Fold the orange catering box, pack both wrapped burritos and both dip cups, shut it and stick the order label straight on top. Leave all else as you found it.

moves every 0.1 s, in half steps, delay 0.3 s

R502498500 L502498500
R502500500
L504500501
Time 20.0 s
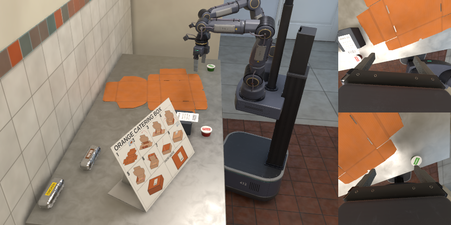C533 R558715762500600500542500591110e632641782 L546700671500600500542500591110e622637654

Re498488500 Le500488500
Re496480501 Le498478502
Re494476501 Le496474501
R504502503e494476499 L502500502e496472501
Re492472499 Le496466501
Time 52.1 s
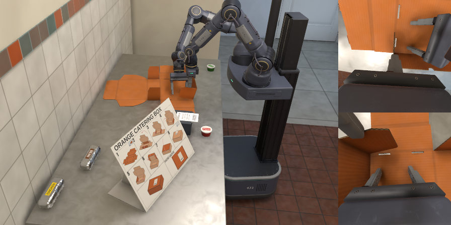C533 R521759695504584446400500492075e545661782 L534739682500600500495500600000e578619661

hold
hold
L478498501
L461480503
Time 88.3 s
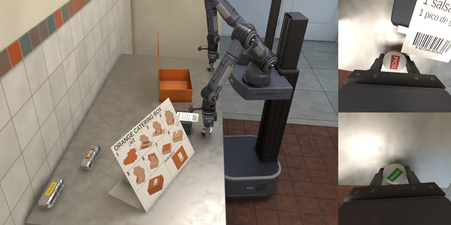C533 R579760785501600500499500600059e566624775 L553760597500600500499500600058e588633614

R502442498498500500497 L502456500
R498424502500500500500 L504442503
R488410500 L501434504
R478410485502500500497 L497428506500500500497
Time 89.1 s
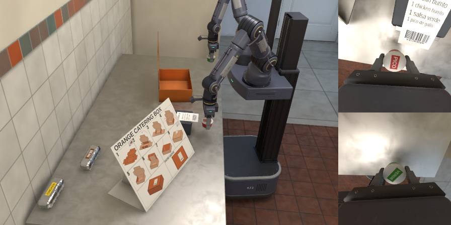C533 R576739783500600501499499600057e603608796 L553744597500600500499500600057e596624618

R418500436 L475478565
R418500436 L475488567
R418500436 L475494567
R420500438 L475496567
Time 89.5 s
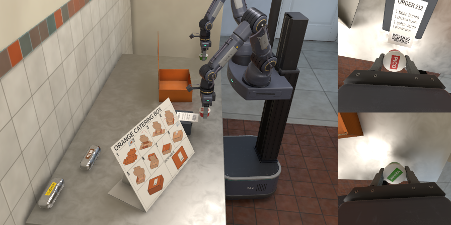C533 R560733771501600501499499600057e596609792 L548734606500600500499500600057e599618624

R418500438 L472496569
R420498438 L473496567
R420498438 L473494567
R420500438 L472494569
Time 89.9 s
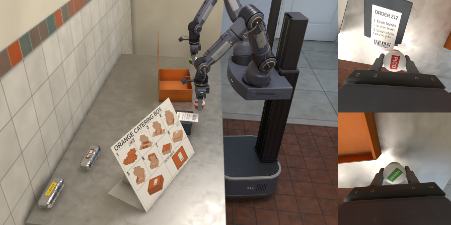C533 R542734757501600500499500600057e582614785 L542732620500600500499500600057e595616629

R418500438 L472494571
R419498440 L475496567
R420498438 L475494567
R429498444 L478496559
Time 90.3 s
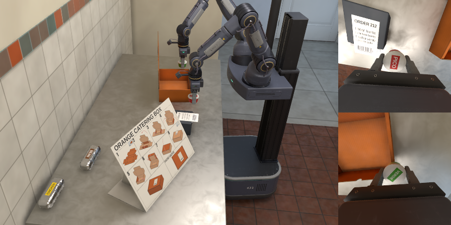C533 R524734743501600500499500600057e569621777 L536731635500600500499500600057e591616635

R462498470 L487496533
hold
hold
L502498500
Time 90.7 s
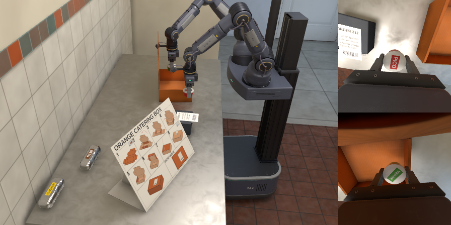C533 R507734730501600500499500600057e559631767 L530731649500600500499500600057e586617641

hold
hold
R502498502
hold
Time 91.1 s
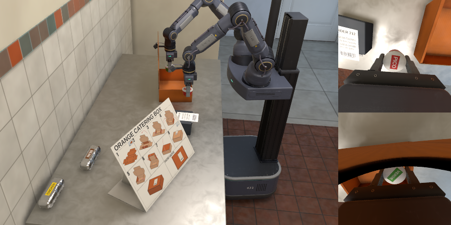C533 R505734729500600500499500600057e559631766 L529731650500600500499500600057e585617641

R500498502
hold
hold
R504526499500498500500
R506554499
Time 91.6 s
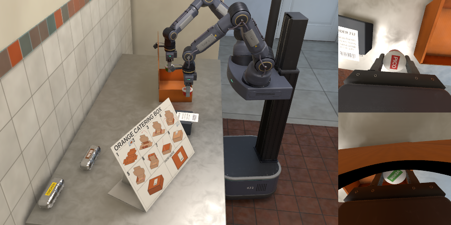C533 R505734729500600500499500600057e559631766 L529731650500600500499500600057e585617641

R504570501
R502570500
R502562500
R504558501
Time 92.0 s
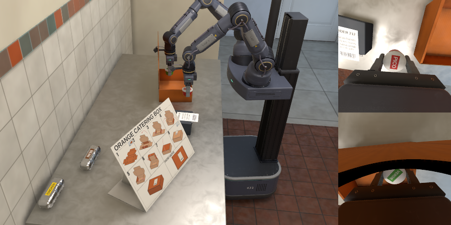C533 R505741729500600500498500600057e557634765 L529731650500600500499500600057e585617641

R502546500
R502532500
R502516502
hold
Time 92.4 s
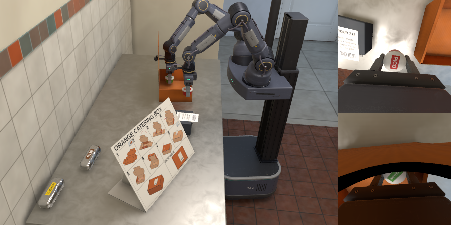C533 R505755729501600500498500600057e552642763 L529731650500600500499500600057e585617641

hold
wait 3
R502496498
hold
hold
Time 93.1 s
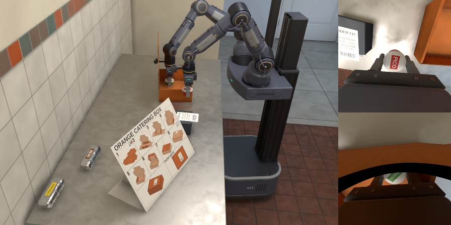C533 R505759729500600500498500600057e550645762 L529731650500600500499500600057e585617641

hold
R502500502500500500513
hold
hold
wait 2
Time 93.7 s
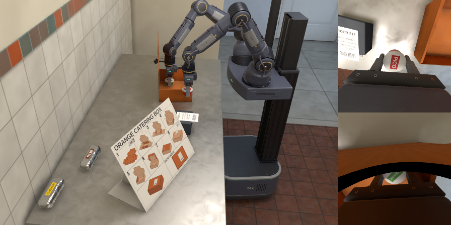C533 R505759728500600500498500600057e550645762 L529731650500600500499500600057e585617641

R502498500
R502474500
R502430500
R502398500 L501498524
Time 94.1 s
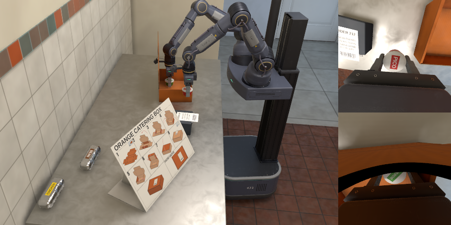C533 R505759729500600500498500600070e550645762 L529731650500600500499500600057e585617641

R504390503 L499500566
R516406516 L495502596
R533420539500498500500 L493502608e473508547
R550446559 L493502606
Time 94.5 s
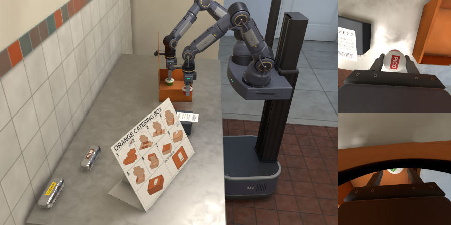C533 R505743728500600500498500600070e555637764 L529731653500600500499500600057e585617642

R563472573 L496502604
R570488578500498500500 L494502602
R573490583 L493502606
R571490583500498498500 L494502604
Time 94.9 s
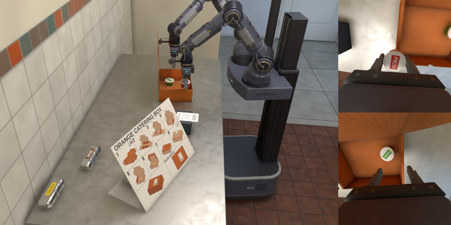C533 R513728738500600500497500600070e565624771 L527732676500600500499500600057e580618652

R570492580500498498500 L496502604
R570492580 L494502602
R571490583500498500500 L494502604
R572490579 L494502602500498502500
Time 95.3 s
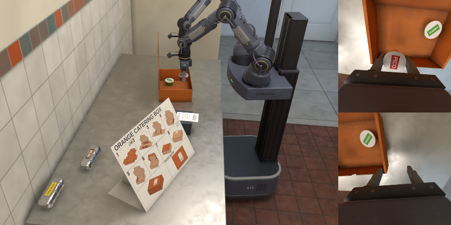C533 R528726756500600500496500600070e578616783 L526733699500600500499500600057e575621665

R570490578 L496502600
R570490578500498498500 L497502578
R570490578 L499500536
R556492560 L499498506
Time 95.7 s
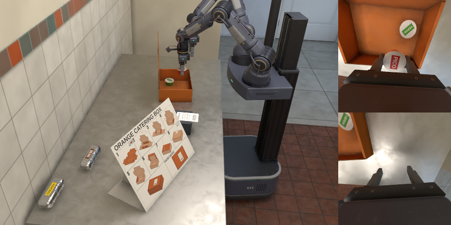C533 R543725773500600499495501600070e593610792 L524733722500600499498501600057e572626680

R528494528502500500500
hold
hold
hold
